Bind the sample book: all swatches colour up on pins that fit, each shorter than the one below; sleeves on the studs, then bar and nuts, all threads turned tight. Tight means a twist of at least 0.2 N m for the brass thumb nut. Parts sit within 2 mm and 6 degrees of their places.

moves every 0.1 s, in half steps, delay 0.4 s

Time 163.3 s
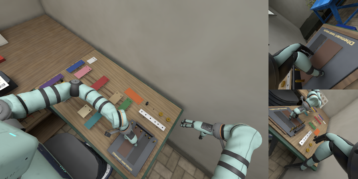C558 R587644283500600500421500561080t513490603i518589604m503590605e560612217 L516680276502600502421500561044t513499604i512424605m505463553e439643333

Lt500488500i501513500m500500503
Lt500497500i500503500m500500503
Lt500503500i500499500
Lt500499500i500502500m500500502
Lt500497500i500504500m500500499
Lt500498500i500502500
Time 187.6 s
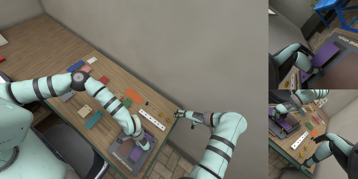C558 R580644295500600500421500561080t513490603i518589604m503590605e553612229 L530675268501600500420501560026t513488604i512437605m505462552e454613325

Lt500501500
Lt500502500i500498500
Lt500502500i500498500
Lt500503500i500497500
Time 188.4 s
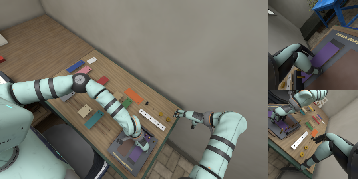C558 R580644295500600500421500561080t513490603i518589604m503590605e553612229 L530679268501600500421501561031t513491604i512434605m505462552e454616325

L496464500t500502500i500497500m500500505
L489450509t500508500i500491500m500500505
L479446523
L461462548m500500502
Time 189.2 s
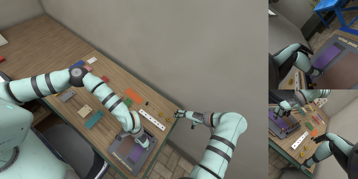C558 R580644295500600500421500561080t513490603i518589604m503590605e553612229 L528669272502600500421501561043t512498604i512423605m505463562e453610329

L432502588
L433502590
L433502590
L433502590
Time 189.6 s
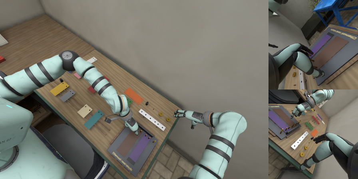C558 R580644295500600500421500561080t513490603i518589604m503590605e553612229 L514668291502600500421502561045t513500604i512422605m505463562e440606346

L433502590
L433502590
L433502590e418508527
L433502590e418506520
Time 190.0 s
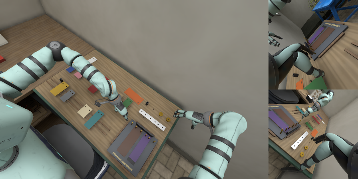C558 R580644295500600500421500561080t513490603i518589604m503590605e553612229 L500668310502600500421502561045t513500604i512422605m505463562e422607360

L433502590e417510514
L433502590e426512508
L433502590e431510504
L435502589
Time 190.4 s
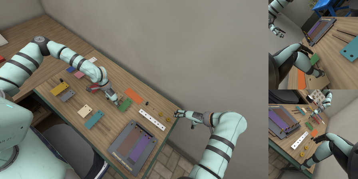C558 R580644295500600500421500561080t513490603i518589604m503590605e553612229 L486669330502600500421502561045t513500604i512422605m505463562e403609368

L436500588
L441502578
L452506563
L471514540
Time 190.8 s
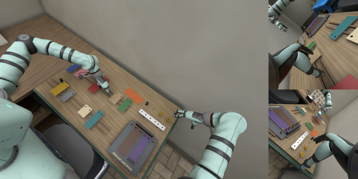C558 R580644295500600500421500561080t513490603i518589604m503590605e553612229 L472670350502600500421502561045t513500604i512422605m505463562e385611371

L485520517
L493514505
hold
hold
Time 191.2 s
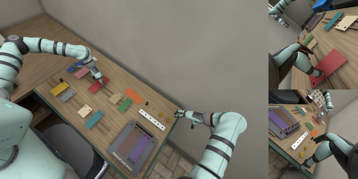C558 R580644295500600500421500561080t513490603i518589604m503590605e553612229 L460671365502600499421502561045t513500604i512422605m505463562e373612370

hold
hold
hold
hold
L501498497
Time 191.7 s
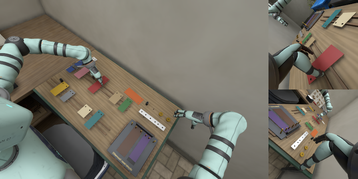C558 R580644295500600500421500561080t513490603i518589604m503590605e553612229 L459674367501600500421501561045t513500604i512422605m505463562e372614369

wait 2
L497496499
hold
L497498499498500501500
L497508499
L497518499
L497520499
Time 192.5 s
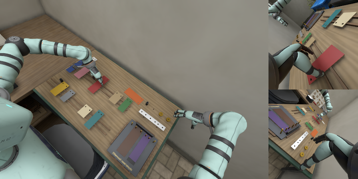C558 R580644295500600500421500561080t513490603i518589604m503590605e553612229 L460674367501600500421501561045t513500604i512422605m505463562e372614370

L496520500
L497518499
L497516499t500497500i500503500
L497508499t500491500i500508500
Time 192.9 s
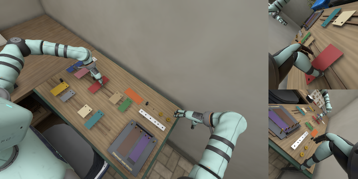C558 R580644295500600500421500561080t513490603i518589604m503590605e553612229 L459677367501600499421501561045t513500604i512422605m505463562e373616370

L499500498500502500500t500488500i500512500e509496501
Lt500489500i500511500e509496501
Lt500497500i500503500
Lt501492500i501509500m500500498
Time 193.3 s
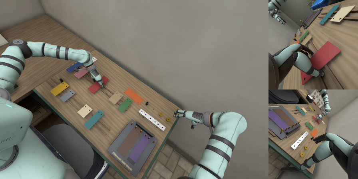C558 R580644295500600500421500561080t513490603i518589604m503590605e553612229 L459681367501600499421501561043t513499604i512423605m505463562e373618369

Lt501486499i502514499m500500497
L497496499
L497490499t500484498i501516498m500500497
L497482499m500500497
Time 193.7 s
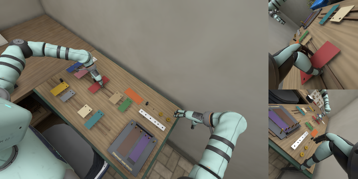C558 R580644295500600500421500561080t513490603i518589604m503590605e553612229 L459681367501600499421501562035t512494604i512428605m505463562e374618369

L499470498
L501456493t501484499m500500497
L511442478
L525438460
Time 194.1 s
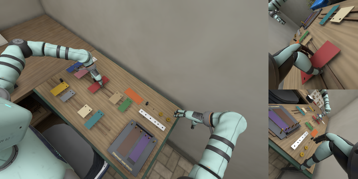C558 R580644295500600500421500561080t513490603i518589604m503590605e553612229 L459680367501600499421501562034t513493604i513429605m505463559e373617369

L539454437m500500498
L551476417e547484505
L557486410e562486503
L557488410m500499498
